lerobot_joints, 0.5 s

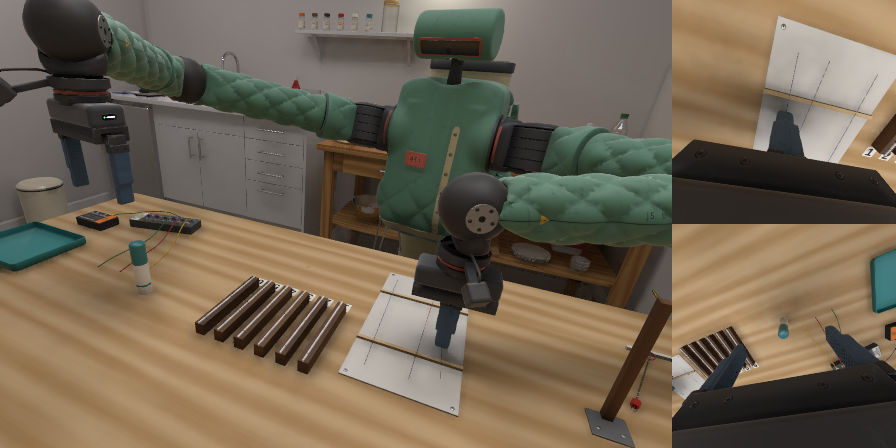R joints 105 44 -93 85 -80 98 -138, 874 -292 202, 0 0 -100, 0 -100 0, 110. L joints 99 51 -99 118 93 -85 -103, 681 204 28, 0 0 -100, 18 -98 0, 0. Torso joints 482. Camera 1138 262 382, -80 -45 -39, -51 86 7
{"right_j1.pos": 105.4, "right_j2.pos": 44.1, "right_j3.pos": -93.2, "right_j4.pos": 85.4, "right_j5.pos": -79.9, "right_j6.pos": 98.1, "right_j7.pos": -138.3, "right_grip.pos": 100, "left_j1.pos": 99.0, "left_j2.pos": 51.5, "left_j3.pos": -99.5, "left_j4.pos": 117.9, "left_j5.pos": 93.1, "left_j6.pos": -85.0, "left_j7.pos": -103.5, "left_grip.pos": 0, "t1.pos": 482.1}

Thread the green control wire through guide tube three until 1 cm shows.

{"right_j1.pos": 105.4, "right_j2.pos": 44.1, "right_j3.pos": -93.2, "right_j4.pos": 85.4, "right_j5.pos": -79.9, "right_j6.pos": 98.1, "right_j7.pos": -138.4, "right_grip.pos": 100, "left_j1.pos": 100.8, "left_j2.pos": 44.8, "left_j3.pos": -98.2, "left_j4.pos": 123.3, "left_j5.pos": 95.5, "left_j6.pos": -85.3, "left_j7.pos": -92.3, "left_grip.pos": 0, "t1.pos": 482.0}
